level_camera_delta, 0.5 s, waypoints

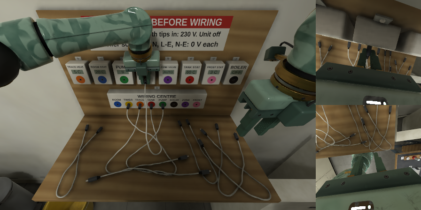R 205 226 195, -2 99 14, 100 1 8, 32. L -48 251 462, 2 93 38, 100 -2 0, 13. Base. Head 0 39. Camera 593, 0 63 78, 100 0 0

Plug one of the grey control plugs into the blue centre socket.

R500501503500500500500 L500499499500500500516 B500500500 E501500
